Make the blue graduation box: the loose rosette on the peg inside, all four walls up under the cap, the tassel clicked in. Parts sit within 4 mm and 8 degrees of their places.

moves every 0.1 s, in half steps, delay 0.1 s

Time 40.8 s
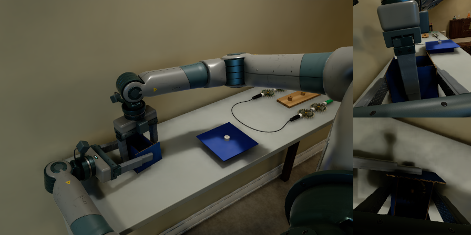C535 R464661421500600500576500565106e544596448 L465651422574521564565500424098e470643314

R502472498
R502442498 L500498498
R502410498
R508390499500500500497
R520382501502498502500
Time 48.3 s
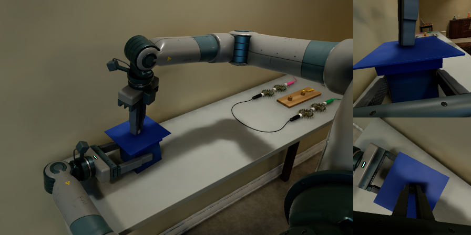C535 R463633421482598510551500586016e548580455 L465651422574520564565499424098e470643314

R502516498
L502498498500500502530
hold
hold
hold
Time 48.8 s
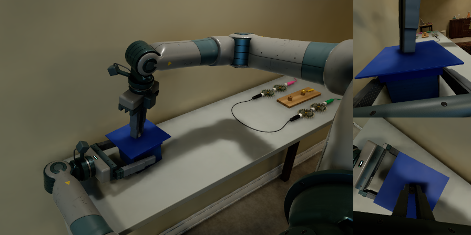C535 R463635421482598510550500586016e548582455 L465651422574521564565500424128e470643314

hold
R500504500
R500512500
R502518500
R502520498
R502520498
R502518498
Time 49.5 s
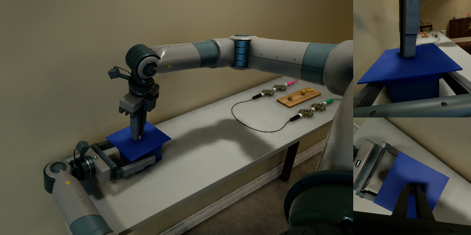C535 R463638421482598510550500586016e548584454 L465651422574521564565500424128e470643314

R502512498
R502504498500500500522
hold
R502500498
hold
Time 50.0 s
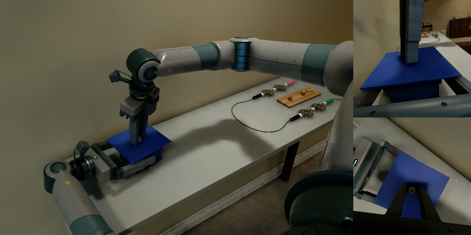C535 R463641421482598510550500586039e549585454 L465651422574521564565500424128e470643314

R500492498
R502474500
R511456504e503472508 L502496498500500500492
R540450520500494500500
R573458537500490498500 L502498498500500500492
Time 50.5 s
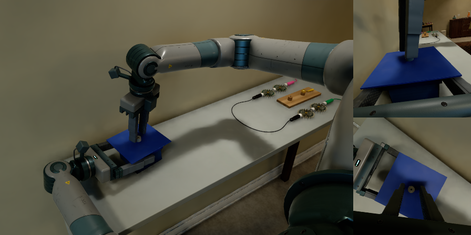C535 R464636422482598510550500587038e549583455 L465651422574521564565500424120e470643314

R603474553499486496500
R619488561499484496500 L502498500500500500492
R625496564499482496500
R625498564499482494500
R625498564499482494500
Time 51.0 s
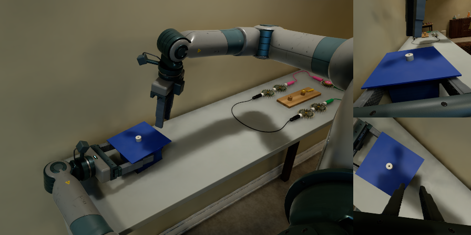C535 R486632433483598508540499591038e569580464 L465651422574521564565500424108e470643314

R625498564499482494500
R625498566499482494500
R625498566499482494500
R625498564499484496500e638478503
R625498564501484496500e635474496
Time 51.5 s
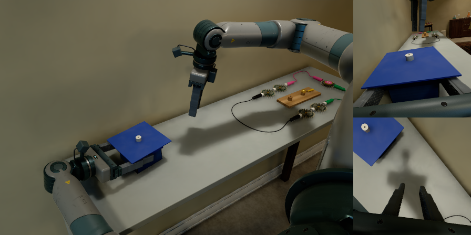C535 R512632447485599505528499596038e599578469 L465651422574521564565500424108e470643314

R625498564501482496500
R625498564499482494500
R625498564499482494500 L502498498
R625498566499482494500
R625498564499482496500
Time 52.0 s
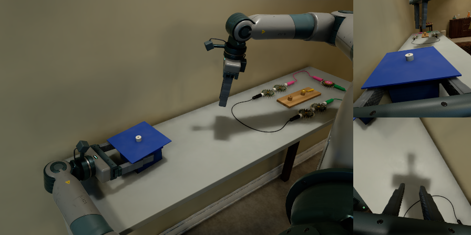C535 R538633461487599503515498599038e628572467 L465651422574521564565500424108e470643314

R625498566499484496500
R625496564501484496500
R625496564501482496500
R625496564501482496500
R625498566499482494500
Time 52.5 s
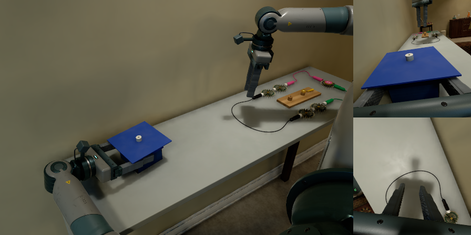C535 R565632475490599502502498600038e653566457 L465651422574521564565500424108e470643314

R625498566499482494500
R625498566501482496500
R625498564501482496500
R627498563501482496500e547486464
R625496564499482494500e538490468
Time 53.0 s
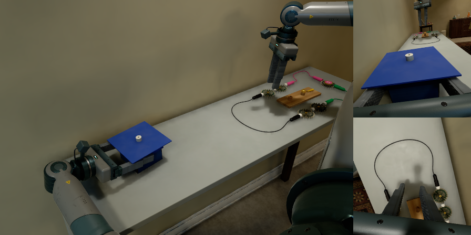C535 R591633489493600500489499599038e668559447 L465651422574521564565500424108e470643314

R625496566501484494500
R625498566501484494500
R625502564501482496500
R621518560501482496500
R612538556501484496500
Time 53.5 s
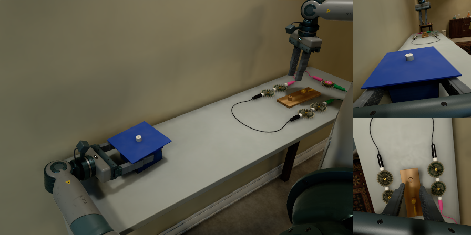C535 R617633504496600499476500597038e675557440 L465651422574521564565500424108e470643314

R583564542501488496500
R553580526
R526578512
R510560502
R504534499
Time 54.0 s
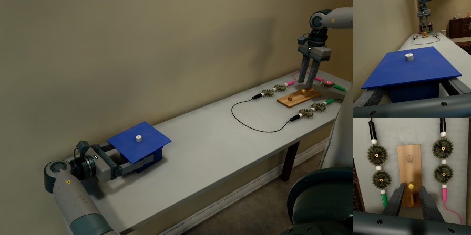C535 R631647511497600498470501595038e675557441 L465651422574521564565500424108e470643314

R502514498
hold
hold
hold
R501504494500500500492
R503508493
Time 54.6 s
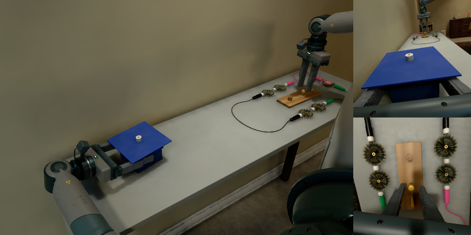C535 R632651511498600499470500595038e675557441 L465651422574521564565500424108e470643314

R503514493
R501514496
hold
hold
hold
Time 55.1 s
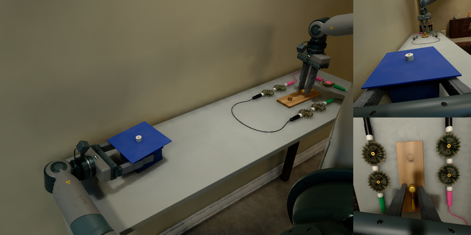C535 R632653510498600499470500595030e674557442 L465651422574521564565500424108e470643314

R499498496500500500470
hold
hold
hold
R500494498
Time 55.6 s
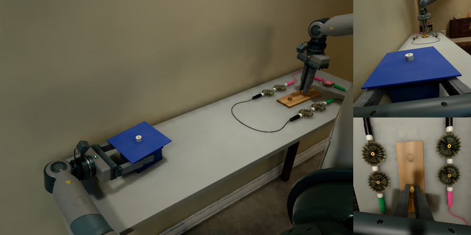C535 R632654510498600499470501595012e674557442 L465651422574521564565500424108e470643314

R500476498
R497452496
R491420491e511498490
R478400485e511500490
R451398471
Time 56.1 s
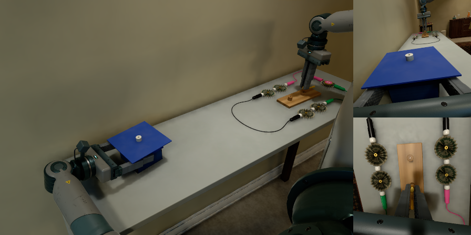C535 R631647510498600499470501595010e675557440 L465651422574521564565500424108e470643314

R425412457500498500500
R402440444500496498500
R389466436
R380486431498496500500
R378494430498496500500
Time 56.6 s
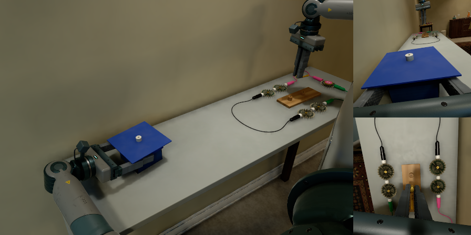C535 R615631502499600499469500595010e675557441 L465651422574521564565500424108e470643314

R378496430500494500500
R378496430
R380498429500496502500
R378498430498496502500
R378498430498496500500
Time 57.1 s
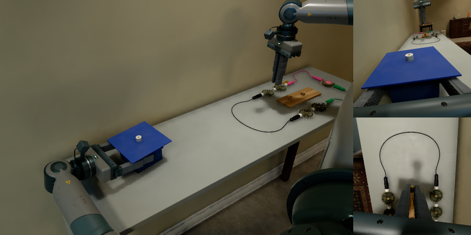C535 R590631488499600500466500594010e666561449 L465651422574521564565500424108e470643314

R378498430500496500500
R378498432500496500500
R378498430500494500500e399526552
R378496430e390524549
R378496430500496500500e383526544 Le499498504
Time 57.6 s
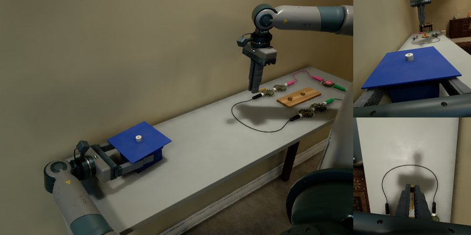C535 R564631474499600499463501593010e648568460 L465651422574521564565500424108e470643314

R380496429500496500500
R380498429500496500500
R380498429500496500500
R378498432500496502500
R378496432500494502500
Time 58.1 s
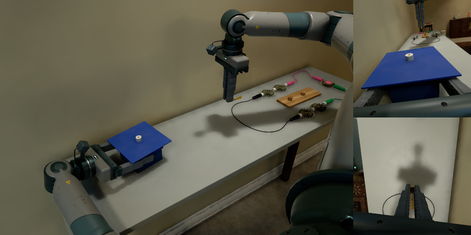C535 R538631460500600499460501592010e622573468 L465651422574521564565500424108e470643314

R378498430
R378498430502496500500e358512499
R378498430502496500500
R378496430502496500500
R378496430500496502500
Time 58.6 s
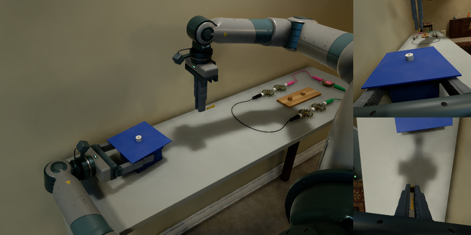C535 R512631446500600499457501590010e593576469 L465651422574521564565500424108e470643314

R380498429500496502500
R380498429500494502500
R380498429
R380498431502496502500
R383498433502496502500
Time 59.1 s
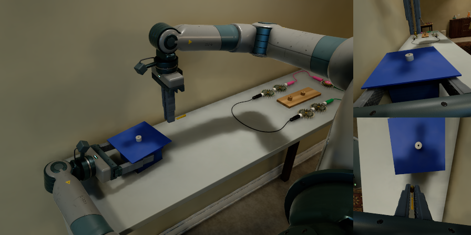C535 R486631432500600499454501589010e564578463 L465651422574521564565500424108e470643314

R391498438
R415506450500496500500
R444512466
R471512482
R489506494500500502500
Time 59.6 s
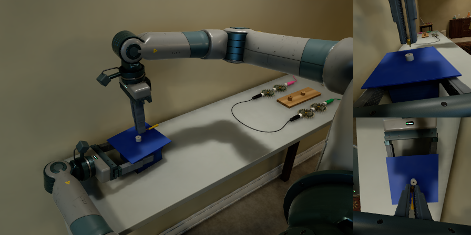C535 R465632421501600500452501588010e543577452 L465651422574521564565500424108e470643314

R497502496
hold
R502498498
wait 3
R504496499
hold
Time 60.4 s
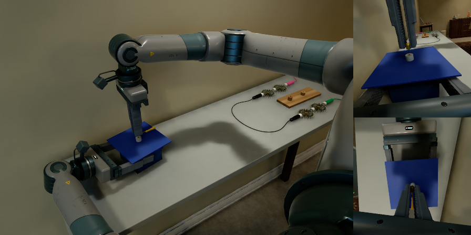C535 R464634420500600500452500588010e542578451 L465651422574521564565500424108e470643314

hold
hold
hold
R500504500
R500508502
R500512502
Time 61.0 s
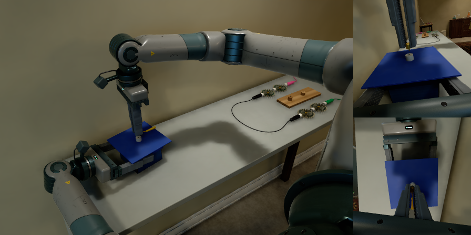C535 R464634420500600500452500588010e542578452 L465651422574521564565500424108e470643314

R502512500
R502512500
R502510498
hold
hold
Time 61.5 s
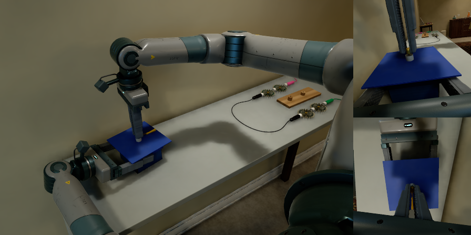C535 R464636421500600500452500588010e542579451 L465651422574521564565500424108e470643314

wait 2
R502504498
R502510500
R502514498500498500500
R502514498
R502518498
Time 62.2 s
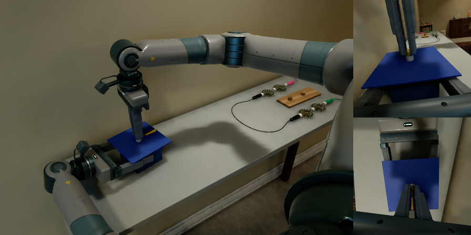C535 R464637421500600500452500588010e542580451 L465651422574521564565500424108e470643314

R502522498
R502524498
R502526498
hold
R502524498
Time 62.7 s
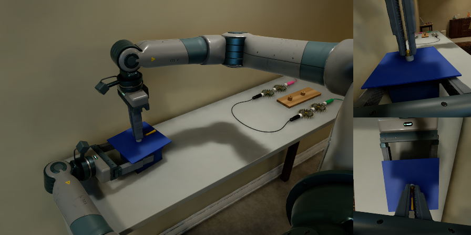C535 R464638421500600500451500587010e542580451 L465651422574521564565500424108e470643314

R502518498
R502510498 L500496500500500500520
R502504498
R502500498
R502496498 L502498498
R502494498
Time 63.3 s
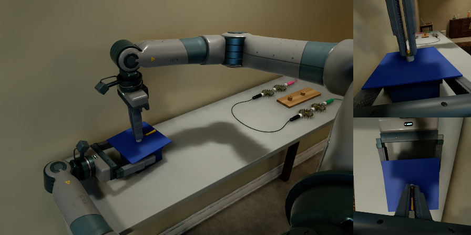C535 R464638421500600500451500587010e542580451 L465651422574521564565500424128e470643314

R502490498
R502488498
hold
hold
hold
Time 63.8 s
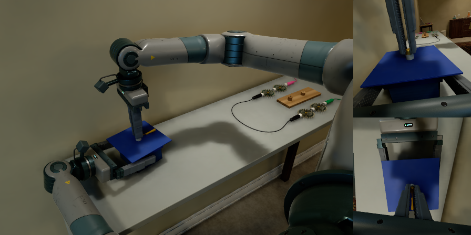C535 R464636420500600500451500587010e542579451 L465650422574521564565500424128e470643314

hold
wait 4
R502500498 L486494486
R502504498 L467490469
R502506498 L441482446
R502508498 L424476429
